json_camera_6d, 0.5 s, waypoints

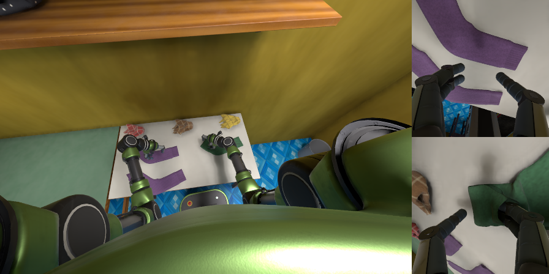R 8 41 1000, -35 19 92, 74 65 15, 49, tips 0 -33 145, 12 33 146, -12 33 146. L -315 109 880, 0 46 89, 89 -40 20, 56, tips 0 37 145, 12 -36 146, -12 -36 146. Base. Head -11 63. Camera 945, 0 -45 -89
{"right": {"position": [0.008, 0.041, 1.000], "rotation": [0.570, -0.733, 0.371, 0.741, 0.654, 0.153], "gripper": 0.049, "thumb": [0.000, -0.033, 0.145], "index": [0.012, 0.033, 0.146], "middle": [-0.012, 0.033, 0.146]}, "left": {"position": [-0.315, 0.109, 0.880], "rotation": [-0.448, -0.794, 0.410, 0.894, -0.401, 0.201], "gripper": 0.056, "thumb": [0.000, 0.037, 0.145], "index": [0.012, -0.036, 0.146], "middle": [-0.012, -0.036, 0.146]}, "base": [0.000, 0.000, 0.000], "head": [-0.192, 1.098]}

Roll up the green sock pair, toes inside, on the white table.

{"right": {"position": [0.028, 0.052, 0.993], "rotation": [0.569, -0.734, 0.370, 0.793, 0.609, -0.011], "gripper": 0.053, "thumb": [0.000, -0.034, 0.145], "index": [0.012, 0.034, 0.146], "middle": [-0.012, 0.034, 0.146]}, "left": {"position": [-0.315, 0.109, 0.880], "rotation": [-0.448, -0.794, 0.410, 0.894, -0.401, 0.201], "gripper": 0.057, "thumb": [0.000, 0.038, 0.145], "index": [0.012, -0.036, 0.146], "middle": [-0.012, -0.036, 0.147]}, "base": [0.000, 0.000, -0.001], "head": [-0.193, 1.098]}
